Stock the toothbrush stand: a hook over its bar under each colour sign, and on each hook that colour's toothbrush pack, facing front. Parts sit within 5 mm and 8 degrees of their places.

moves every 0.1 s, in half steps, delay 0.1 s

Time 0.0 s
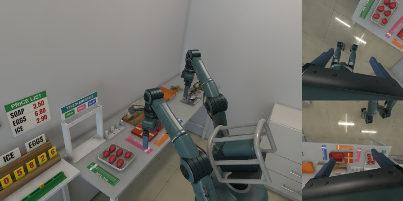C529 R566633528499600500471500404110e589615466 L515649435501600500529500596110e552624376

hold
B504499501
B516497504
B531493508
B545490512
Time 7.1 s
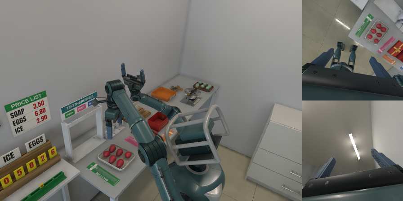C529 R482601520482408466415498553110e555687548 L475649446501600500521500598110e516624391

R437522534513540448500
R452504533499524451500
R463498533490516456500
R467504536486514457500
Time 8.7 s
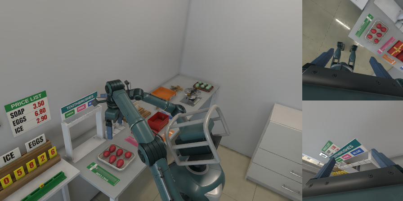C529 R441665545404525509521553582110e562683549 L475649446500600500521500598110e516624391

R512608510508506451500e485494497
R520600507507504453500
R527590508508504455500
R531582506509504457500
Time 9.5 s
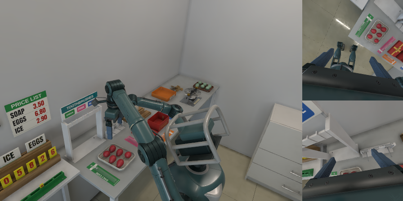C529 R451702549438576520550519584110e557682548 L475649446501600500521500598110e516624391

R529540503504500473500e492496498
R529534503505500475500
R527528504505500479500
R522522504502500483500
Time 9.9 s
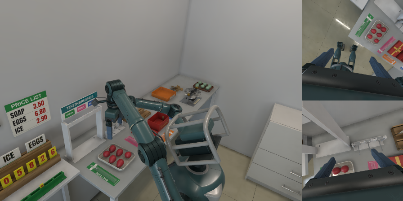C529 R457710549453586522553507585110e555681548 L475649446501600500521500598110e516624391

R517516502501502486500
R514512501501502488500
R509508500501500493500
R504504500
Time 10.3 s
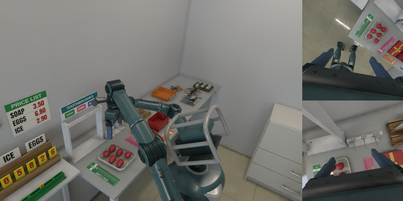C529 R461714550462589523554501584110e554681547 L475649446501600500521500598110e516624391

hold
hold
R494510506500500500460
R483526511500500500460
R467552520502500499460
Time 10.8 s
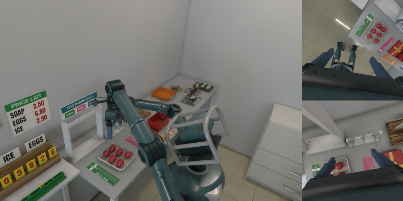C529 R461714550462590523554500584105e554681547 L475649446500600500521500598110e516624391

R456572528502500499460
R460580526500500500460e466518491
R469574519500500500460e477512492
R483556511500500500460e486512496
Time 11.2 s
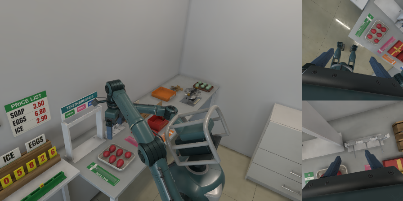C529 R453728555463590524553500585069e548685546 L475649446501600500521500598110e516624391

R494536506500500500466
R498516501
hold
hold
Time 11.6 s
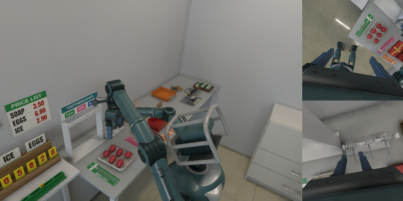C529 R451736557463590524553500584033e546687545 L475649446500600500521500598110e516624391

hold
R499506503
R497514506501500502500
R495526507
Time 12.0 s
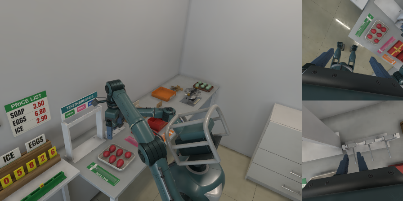C529 R451737557463590524554500584026e546687545 L475649446500600500521500598110e516624391

R495532507499500503500
R497536506
R497538504
R498530501
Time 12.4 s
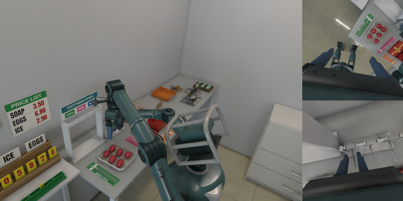C529 R450743558462590524554500584026e546689545 L475649446500600500521500598110e516624391

R500520500
R500510500
hold
hold
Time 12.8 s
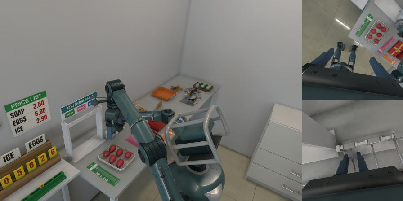C529 R450748558462589524553500584026e545691545 L475649446500600500521500598110e516624391

R502498499500500500474
hold
hold
hold
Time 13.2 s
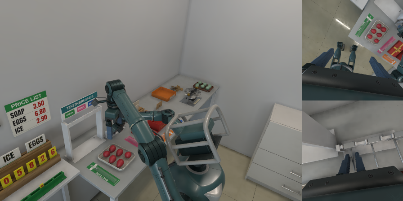C529 R450748558462589524553500584012e545691545 L475649446501600500521500598110e516624391

hold
hold
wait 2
R498488501
R500474500
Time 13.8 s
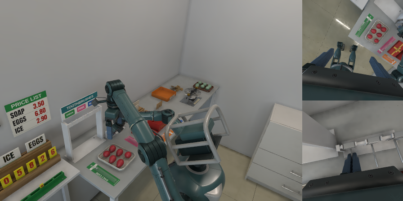C529 R450748558462589524553500584003e545691545 L475649446501600500521500598110e516624391

R500458500
R501448497
R505432488
R508416477
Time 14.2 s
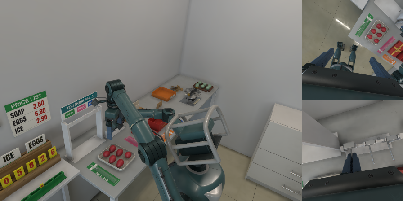C529 R450739558462589524553501584003e546688545 L475649446501600500521500598110e516624391

R504406461e499464498
R498406449499500498500
R489412438
R484418432
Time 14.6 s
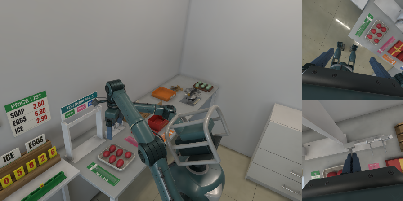C529 R450719549462590523553501585003e546682545 L475649446501600500521500598110e516624391

R478424425
R474428421499500498500
R469434417
R466438416e446460459
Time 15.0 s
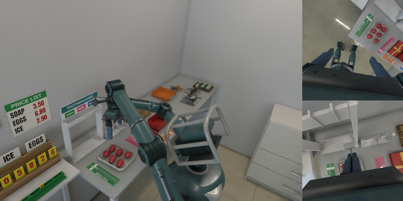C529 R446703533463590523553500585003e537676540 L475649446501600500521500598110e516624391

R463440418
R460444417499500498500
R455448415
R450450416
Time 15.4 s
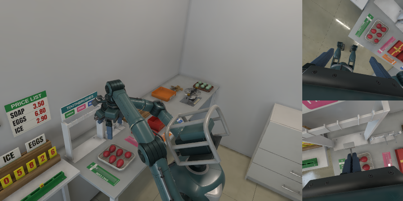C529 R438691515464591523554500584003e525668530 L475649446500600500521500598110e516624391

R443454419
R434460428502500499500
R430472449
R431486473
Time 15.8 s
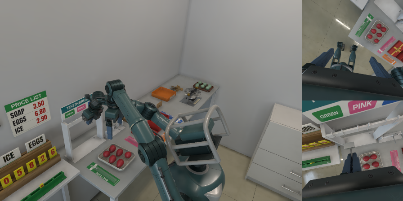C529 R425682499465591523553499585003e512661512 L475649446500600500521500598110e516624391

R448498496
R467504506
R482504509
R494502506
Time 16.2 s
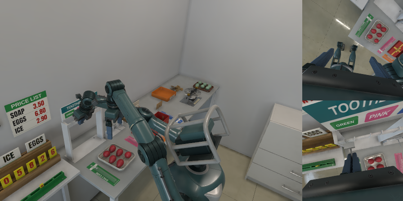C529 R416681498465591523554499584003e504659494 L475649446500600500521500598110e516624391

hold
hold
hold
hold
R496500502
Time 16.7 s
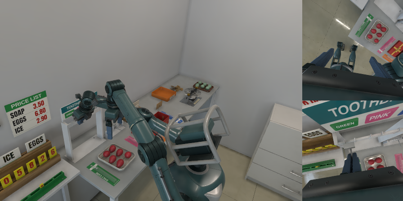C529 R415681498464591523554499584003e504660493 L475649446501600500521500598110e516624391

R490502507
R482504509
R481508510
R486514508
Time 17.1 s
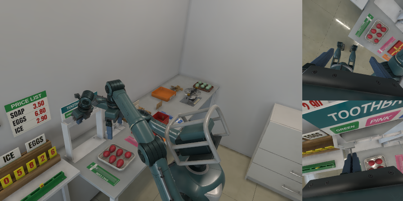C529 R413682500465591523553500584003e503660488 L475649446500600500521500598110e516624391

R490518507
R494522506e501514527
R496526502e504514550
R498526501498500501500e506514549
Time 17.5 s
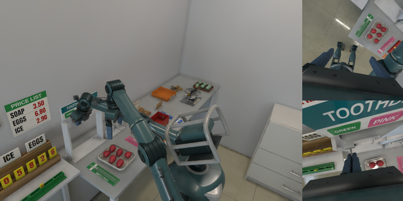C529 R411686501464590523553499584003e501661484 L475649446501600500521500598110e516624391

R500526500
R500520500
R500512500
R500506500
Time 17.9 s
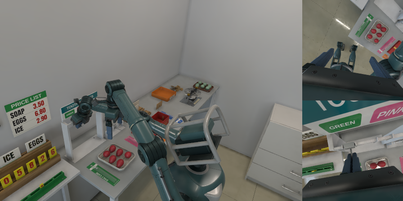C529 R411691501464591523553500585003e502664492 L475649446501600500521500598110e516624391

hold
hold
hold
R500502500500500500523
hold
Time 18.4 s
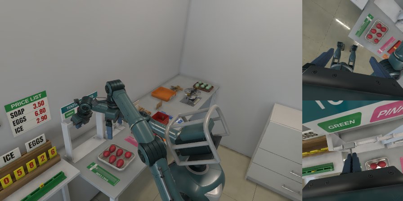C529 R411691501464590523554500584003e502664493 L475649446500600500521500598110e516624391

hold
hold
hold
hold
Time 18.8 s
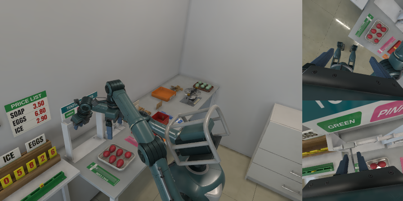C529 R411691501464590523554500584026e502665493 L475649446501600500521500598110e516624391

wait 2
R510490493
R524480485
R541468476
R556464472
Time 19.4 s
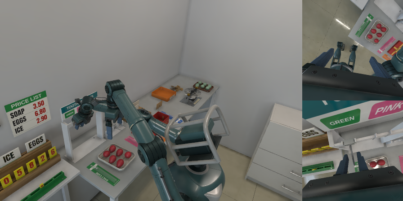C529 R414689499464590523554500584026e503664496 L475649446501600500521500598110e516624391

R572484486e543490579
R581510511
R577532547
R567540573
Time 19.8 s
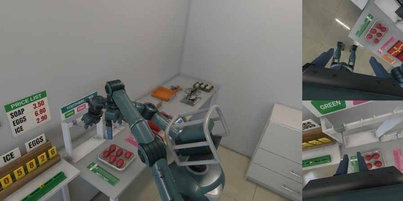C529 R429687498463590523553500585026e512662512 L475649446501600500521500598110e516624391

R554544589
R547546595500500500500
R540546596e562526560
R539546597
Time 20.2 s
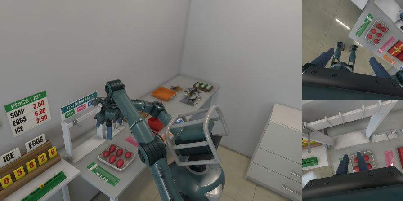C529 R440696517463590523553500585026e525669530 L475649446501600500521500598110e516624391

R536546597
R534548597
R531550597
R530550595
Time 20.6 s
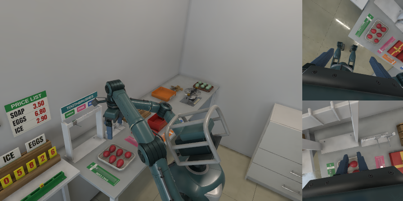C529 R448706537463590523553500585026e537675540 L475649446501600500521500598110e516624391

R530554595
R528556594
R525562589e540520515
R523566581501500502500e532518513
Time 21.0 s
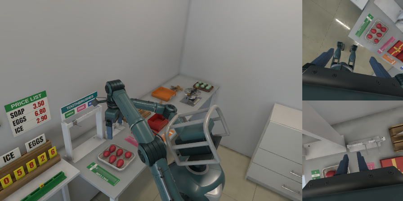C529 R454718557463590523553500585026e547681545 L475649446501600500521500598110e516624391

R520568567e525520509
R515566549e514520506
R508552528
R504534512
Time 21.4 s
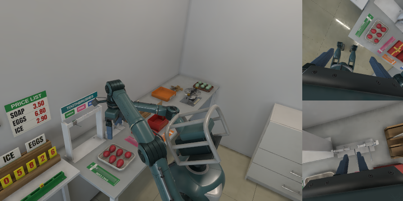C529 R457732570463590523553500585026e552685547 L475649446500600500521500598110e516624391

R501516502
hold
hold
hold
R499508498
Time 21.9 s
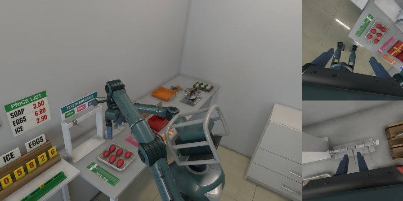C529 R458735570463590523553500585026e552687547 L475649446500600500521500598110e516624391

R499516498
R498530501
R498536501
R500542500
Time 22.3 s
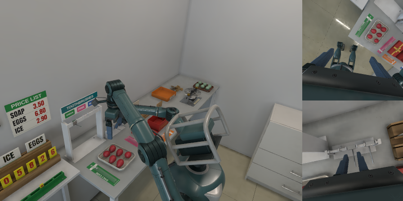C529 R457739570463590523553500585026e552688547 L475649446500600500521500598110e516624391

R500542500
R500534500
R500522500
R500510500
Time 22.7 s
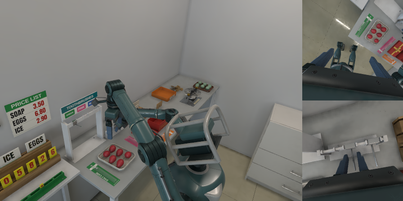C529 R457747570463590523553500585026e552690547 L475649446501600500521500598110e516624391

hold
R500500500
R500500500500502500474
hold
hold
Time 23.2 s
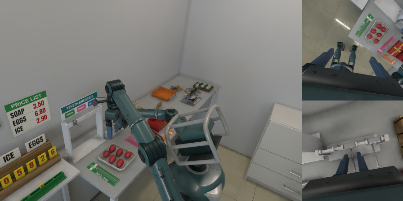C529 R457748570463590523554500584022e552691547 L475649446500600500521500598110e516624391

hold
hold
hold
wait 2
R500488500
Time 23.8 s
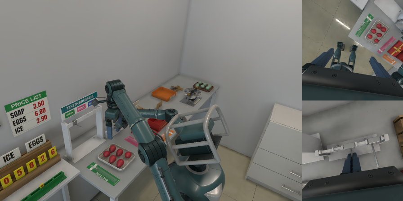C529 R457748570463590523554500584003e552691547 L475649446501600500521500598110e516624391

R500474500
R502458499
R501448497
R501432486
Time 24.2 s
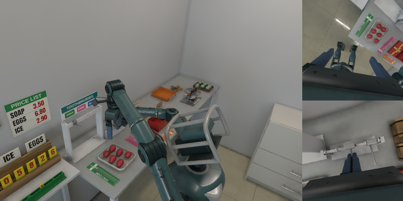C529 R458742570463590523554500584003e552689547 L475649446501600500521500598110e516624391

R500422470e502472499
R492416455e489468497
R482416441
R476418434499498498500
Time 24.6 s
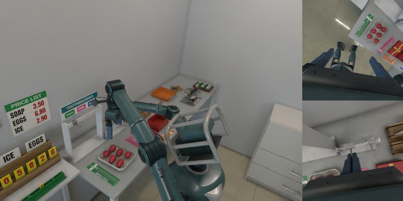C529 R456725563463590523554500584003e552684547 L475649446500600500521500598110e516624391

R471422429
R467426427
R465428426
R462430425499500498500
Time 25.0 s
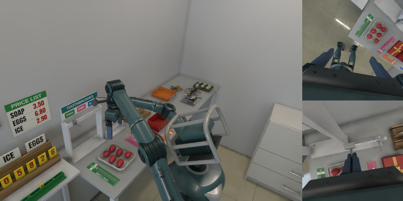C529 R450709548464590523553500585003e544679544 L475649446501600500521500598110e516624391

R461434423e446458463
R458436422e443458458
R457434423e442460452
R453438425
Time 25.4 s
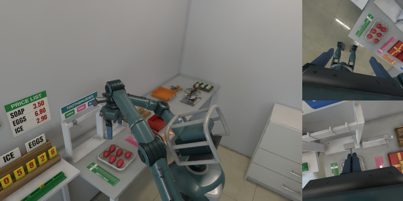C529 R442695532464591523554500584003e532671536 L475649446500600500521500598110e516624391

R451440429
R447450440
R450460454500500500500
R460478476
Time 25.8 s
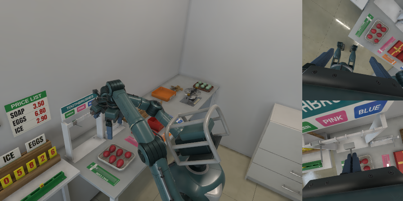C529 R431683518465591522554500584003e520663523 L475649446500600500521500598110e516624391

R472492495
R486500503
hold
hold
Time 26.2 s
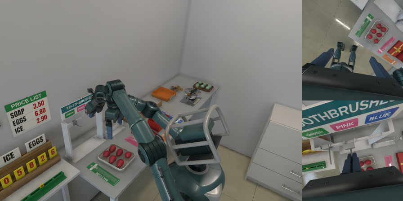C529 R426681516465591522554500584003e514661515 L475649446500600500521500598110e516624391

hold
R497500504
R492502506
R484506509
R481508510
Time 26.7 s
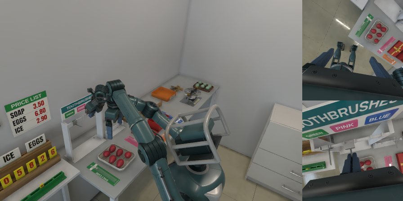C529 R426681517465591522554500584003e514661515 L475649446500600500521500598110e516624391

R482514509
R489520508503500501500
R495524503
R498526501500500500500
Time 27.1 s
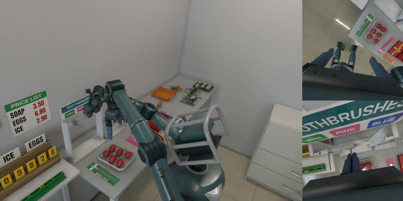C529 R422684519465591523553500585003e511662512 L475649446500600500521500598110e516624391

R500526500
R501526502
R500520500
R500512500
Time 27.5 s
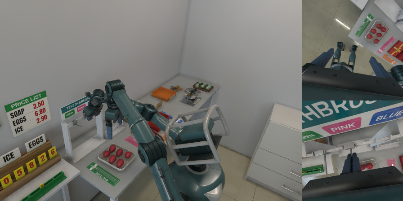C529 R422690519465591523554500584003e512665515 L475649446501600500521500598110e516624391

R499506498
hold
R500500500
hold
R500500500500500500522
